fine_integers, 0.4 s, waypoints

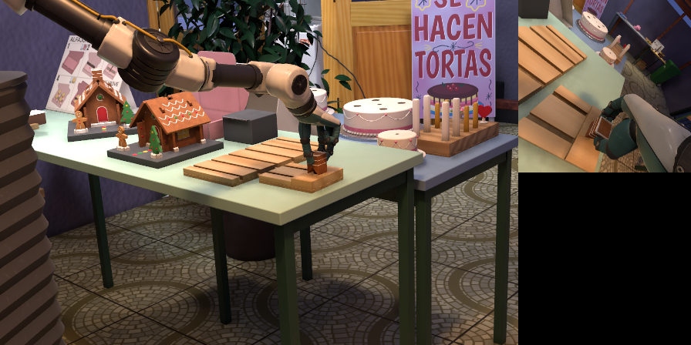R 407 -687 67, 1 0 -100, 91 -42 1, 29, tips 15 24 124, 23 67 126, 6 68 125, -9 40 60, -20 38 54. Base. Camera -1221 -1080 536, 91 30 -29, 29 -95 -7
40739,-68717,6692,26371,16910,90,2851,1506,2398,12415,2322,6749,12553,592,6750,12500,-931,3978,5969,-2000,3821,5436,0,0,0

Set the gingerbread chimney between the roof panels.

40654,-68734,10115,26368,16906,96,1396,1689,4515,11788,2186,5558,12243,560,5704,12097,-949,4001,5928,-1910,3776,5440,6,4,-1
